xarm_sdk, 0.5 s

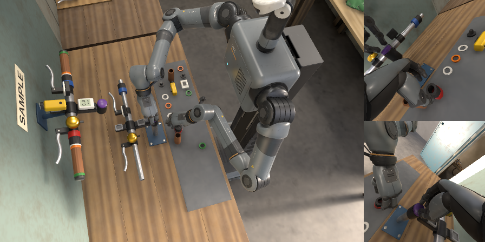R 479 3 1072, 0 1 -100, -3 100 0, 11, tips 17 33 124, 25 59 125, 6 61 125, -13 40 67. L 359 9 939, 0 0 -100, -93 36 0, 49, tips 17 -14 123, 27 -80 124, 6 -80 124, -13 -40 66. Base. Camera 521 539 2210, -13 -39 -91, -97 25 3
right.set_servo_cartesian([478.5, 2.8, 1072.2, 179.7, 0.2, -178.3])
right.set_gripper_position(96)
right.move_thumb(16.7, 32.9, 123.8)
right.move_index(24.6, 59.5, 125.1)
right.move_middle(5.6, 61.0, 124.9)
right.move_ring(-13.1, 40.0, 66.7)
left.set_servo_cartesian([358.6, 9.0, 939.0, -179.9, 0.1, -111.1])
left.set_gripper_position(436)
left.move_thumb(16.9, -13.9, 123.2)
left.move_index(26.5, -79.5, 124.5)
left.move_middle(5.6, -79.6, 124.4)
left.move_ring(-13.1, -40.3, 66.5)
base.move(0.0, 0.0, 0.0)

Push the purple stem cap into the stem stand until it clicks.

right.set_servo_cartesian([477.9, 1.8, 1057.5, 179.7, 0.1, -178.5])
right.set_gripper_position(26)
right.move_thumb(17.0, 39.8, 122.0)
right.move_index(24.4, 56.0, 124.1)
right.move_middle(5.6, 55.9, 124.0)
right.move_ring(-13.1, 40.0, 65.4)
left.set_servo_cartesian([358.2, 8.7, 939.1, -179.9, 0.1, -111.1])
left.set_gripper_position(437)
left.move_thumb(17.0, -13.7, 123.2)
left.move_index(27.0, -79.6, 124.5)
left.move_ring(-13.2, -40.3, 66.3)
